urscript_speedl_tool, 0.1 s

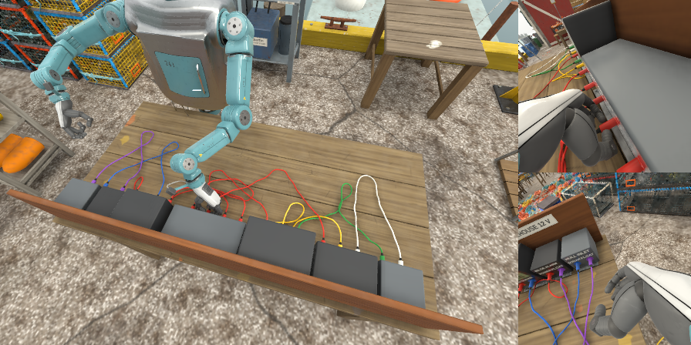R -696 690 619, 80 56 -21, -56 56 -61, 15, tips 17 26 106, 17 68 107, 7 44 74. L -213 814 311, -24 93 -29, -95 -15 28, 8, tips 16 -30 106, 18 -62 107, 7 -44 64. Base. Camera 1672, -2 86 51, 100 3 0

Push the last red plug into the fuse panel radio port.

speedl(in_tool([0.000, 0.000, 0.000, 0.00, 0.00, 0.00]), a=5) # right
rq_move(216) # right
set_thumb([0.000, 0.000, 0.000]) # right
set_index([0.000, 0.000, 0.000]) # right
set_middle([0.000, 0.000, 0.000]) # right
speedl(in_tool([-0.050, 0.014, -0.130, -0.11, 0.02, 0.06]), a=5) # left
rq_move(214) # left
set_thumb([0.010, -0.019, 0.000]) # left
set_index([-0.002, 0.013, -0.003]) # left
set_middle([0.000, 0.000, 0.000]) # left
set_base([0.000, 0.000, 0.00])
